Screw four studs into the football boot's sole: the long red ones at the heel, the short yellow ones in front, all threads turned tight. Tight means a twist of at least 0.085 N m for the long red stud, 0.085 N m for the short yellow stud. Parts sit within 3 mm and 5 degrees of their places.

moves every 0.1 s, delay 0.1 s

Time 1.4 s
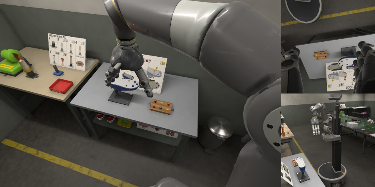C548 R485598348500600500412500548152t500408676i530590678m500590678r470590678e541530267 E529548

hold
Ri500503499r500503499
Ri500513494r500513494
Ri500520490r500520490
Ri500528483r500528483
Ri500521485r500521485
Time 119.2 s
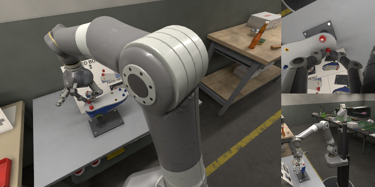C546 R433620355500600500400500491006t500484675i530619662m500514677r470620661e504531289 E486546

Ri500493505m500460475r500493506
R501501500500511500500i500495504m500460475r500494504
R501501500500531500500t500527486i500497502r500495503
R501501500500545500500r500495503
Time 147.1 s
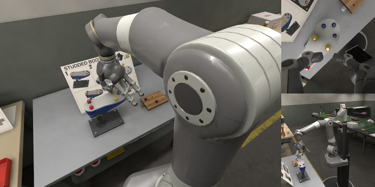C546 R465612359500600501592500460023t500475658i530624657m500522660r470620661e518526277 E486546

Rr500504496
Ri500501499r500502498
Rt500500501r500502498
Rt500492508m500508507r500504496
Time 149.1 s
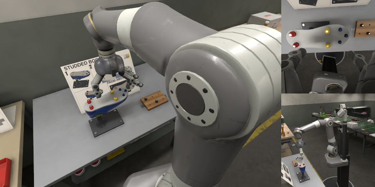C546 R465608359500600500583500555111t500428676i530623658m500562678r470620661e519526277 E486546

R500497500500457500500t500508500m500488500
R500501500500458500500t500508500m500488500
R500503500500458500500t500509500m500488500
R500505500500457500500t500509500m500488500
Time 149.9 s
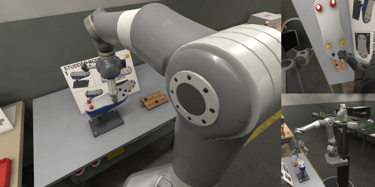C546 R465610359500600500465500594063t500447676i530623658m500534678r470620661e518526277 E486546

R500505500500457500500t500511500m500489500
R500505500500460500500t500512500m500495500
R500506500500470500500t500512500m500496500
R500506500500480499500t500513499
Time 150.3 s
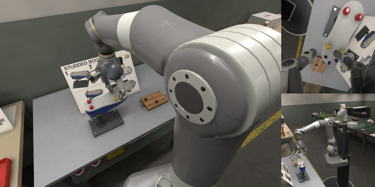C546 R465613359500600500419500559042t500460677i530623658m500525678r470620661e518526277 E486546

R500505500500490499500t500513499m500498500
R500505500500498500500t500506499
R501506500t500507498i500499500m500487496r500503498
R501505500t500503500i500502498m500499500r500504496
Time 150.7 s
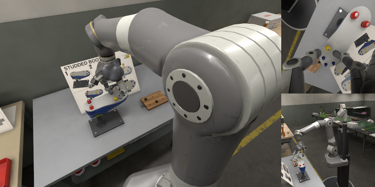C546 R465615359500600500414500551027t500470675i530622659m500521678r470621660e518526278 E486546

R500503500t500504500i500502498
Rt500503501
Rt500504499i500503497m500494498r500501500
Rt500502500i500505496m500501500r500501499
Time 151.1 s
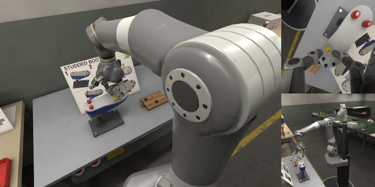C546 R465616359500600500414500551022t500474675i530621660m500520678r470624657e518526278 E486546

hold
R500504499i500503497m500505501
R501509499
R501509499
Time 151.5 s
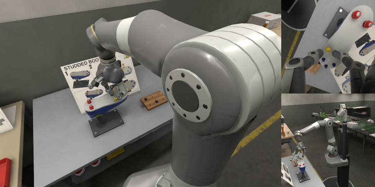C546 R465618359500600500414500552023t500475675i530624657m500522678r470625657e517526278 E486546

R500507500
R500505500
hold
hold
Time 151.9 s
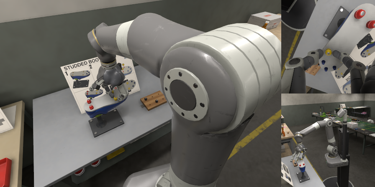C546 R465620359500600500414500552024t500475675i530624657m500523678r470625656e517526278 E486546

R500500500t500503500m500496500
Rt500504500m500495500
hold
Rt500504500m500495500
Rt500504501m500501500
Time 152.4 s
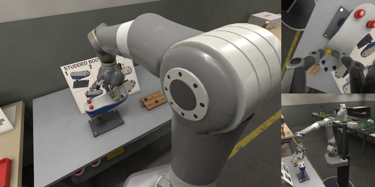C546 R465620359500600500414500552017t500479675i530624657m500519678r470625656e517526278 E486546

Rm500501500
Rt500499500m500498499
Rt500503498i500498502m500489497r500497503
Rt500508496i500493506m500482493r500494505
Rt500511495i500493506m500479492r500493506
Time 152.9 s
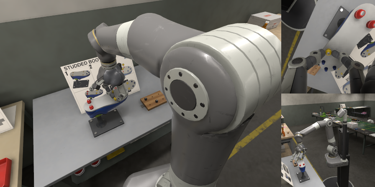C546 R465620359500600500414500552014t500481675i530624658m500518678r470624658e517526278 E486546

R501500499500503500500i500492506m500481492r500492506
R501500499500520500500t500511496i500492506r500492506
R501500499500538500500t500510496i500492506r500492506
R501500500500546500500i500492505r500492505
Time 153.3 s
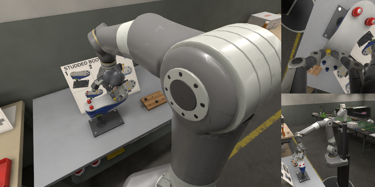C546 R465620359500600500427500569011t500482675i530614666m500517678r470614665e517526278 E486546

R500500500500547500500t500506498i500492505m500486495r500492505
R500500499500547500500t500502500m500492498r500492505
R501500499500547500500i500498501m500493498r500498501
R501501500500547500500i500503498r500503498
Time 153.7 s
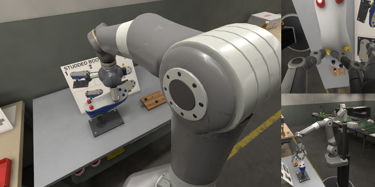C546 R465620359500600500491500600012t500482675i530605671m500518678r470605671e517526278 E486546

R500501500500547500500t500503499i500505497r500506497
R500501500500547500500i500506497r500506497
R500501500500546500500i500504497
R500501500500546500500r500502499
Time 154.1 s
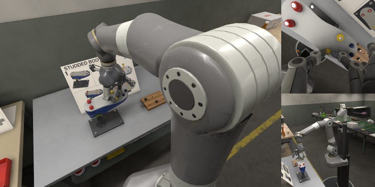C546 R465620359500600500560500580012t500481675i530611668m500517678r470611668e517526279 E486546

R500501500501546500500i500503498r500501499
R500501500501546500500i500502499r500502498
R500501500500547500500
R500501500500547500500i500500499r500500499
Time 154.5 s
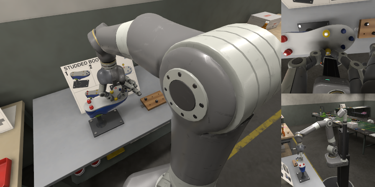C546 R465620359500600500598500520012t500481675i530614666m500517678r470613666e517526278 E486546

R500501500500547500500
R501501500500546500500i500499500
R501501500500546500500
R500501500500547500500
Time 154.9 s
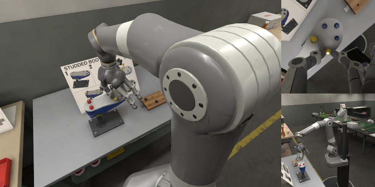C546 R465620359500600500586500450012t500481676i530613666m500517678r470612666e517526278 E486546

R500501500500547500500
R500501500500539500500t500502499i500501500m500496499e496500498
R501500500500520500500t500501500i500501500m500499500
Rt500499500i500499500m500501500
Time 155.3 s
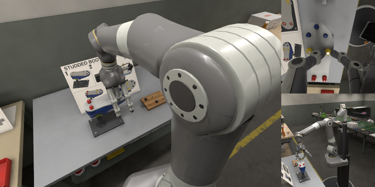C546 R465620359500600500543500410013t500481675i530613666m500517678r470612666e516526278 E486546

Rt500497500i500499500m500503500
Rt500496500m500504500
R500501500500500499500t500496500m500504500
hold
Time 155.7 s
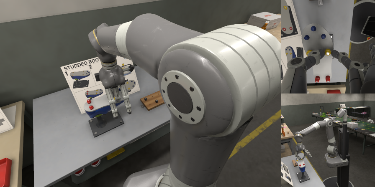C546 R465621359500600500539500408019t500478676i530612666m500520678r470612666e516526278 E486546

Ri500506496r500506496
Ri500508494r500508495
Ri500508494r500508494
Ri500507495r500506495
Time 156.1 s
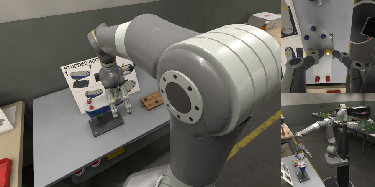C546 R465621359500600500539500408023t500476676i530618662m500522678r470619662e516526278 E486546

Ri500505496r500505496
hold
R500499500500492500500
R500499501500474500500
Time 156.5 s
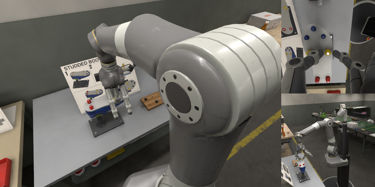C546 R465621359500600500541500409023t500476676i530621660m500522678r470625657e516526278 E486546

R500500501500459500500i500503497
R500501500500454500500i500503497
R500500499500453500500i500503497
R500499500500454500500i500503497
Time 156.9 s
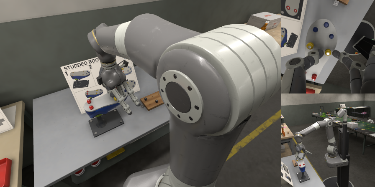C546 R465621359500600500586500450023t500476676i530619662m500522678r470625657e516526278 E486546

R500500500499454500500i500503497
R500501500499453500500i500503497
R500500500500453500500
R500500500500454500500
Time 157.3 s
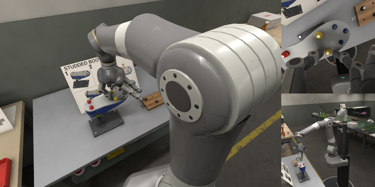C546 R465621359500600500598500520023t500476676i530616664m500522678r470625657e516526278 E486546

R500500500500454500500
R500500500500453500500i500506495
R500500500500453500500
R500500500500454500500
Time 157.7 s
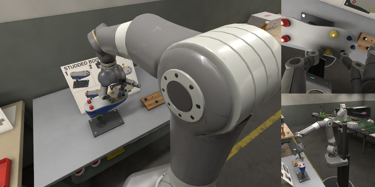C546 R465621359500600500560500580023t500476676i530616664m500522678r470625657e516526278 E486546

R500500500499454500500i500505496
R501500500499454500500i500505496
R500500500500454500500i500505496
R500500500500454500500i500504496
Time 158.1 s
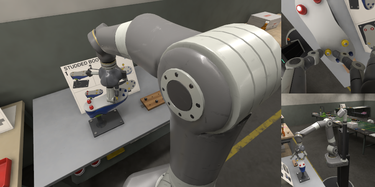C546 R465621359500600500491500600023t500476676i530621660m500522678r470625657e517526278 E486546

R500500500500453500500
R500500500500453500500
R501500500500454500500
R501500500500467500500
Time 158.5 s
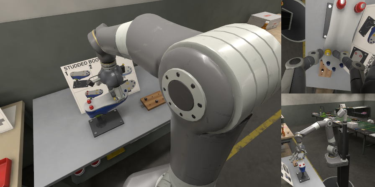C546 R465621359500600500427500568023t500476676i530624657m500522678r470625657e517526278 E486546

R500500500500486500500
hold
Rt500501500m500498500
Rt500505500m500494500
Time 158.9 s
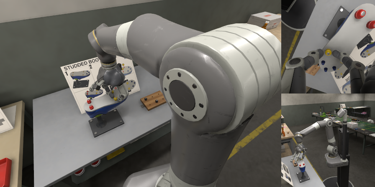C546 R465621359500600500414500551023t500476676i530624657m500522678r470625657e517526278 E486546

hold
Rt500505500m500494500
Rt500505500m500500499
Rt500502499m500494497
Rt500506497i500495505m500487494r500497503
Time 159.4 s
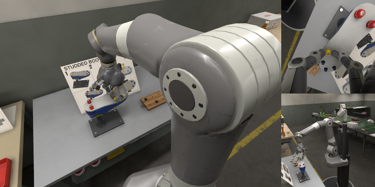C546 R465621359500600500414500552015t500480676i530624657m500519678r470625657e517526278 E486546

Rt500510496i500493506m500479492r500493506
Rt500511496i500493506m500479492r500491507
R500499500500512500500t500511496i500492506r500492506
R501499500500532500500i500492506m500481492r500492506
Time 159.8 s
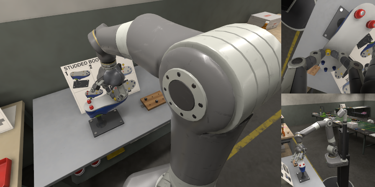C546 R465621359500600500419500558012t500481675i530617664m500516678r470616664e517526278 E486546

R501500499500544500500i500492506r500492505
R500500499500547500500i500492505r500492505
R500500500500547500500i500492505r500492505
R500500500500546500500i500493504r500492505
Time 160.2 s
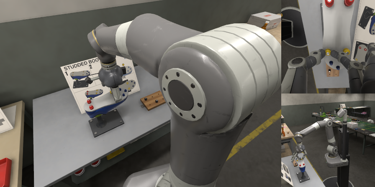C546 R465621359501600500476500597012t500481675i530607671m500516678r470606670e517527279 E486546

R500500499500546501500i500493504r500492505
R500500499500547501500
R500500500500547500500i500495502r500497501
R500500500500546500500
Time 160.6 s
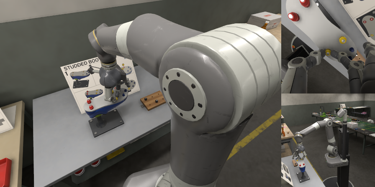C546 R465621359500600500547500589012t500481675i530600674m500516678r470599675e517526278 E486546

R500500500500546500500i500497501r500499500
R500500500500547500500i500496501r500497501
R500500500500547500500
R500500500500546500500
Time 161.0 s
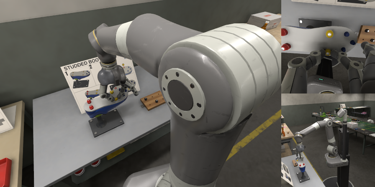C546 R465621359500600500594500535012t500481675i530594676m500516678r470596676e517526278 E486546

R500500500500546500500
R500500500500547500500
R500500500500547500500
R500500500500546500500
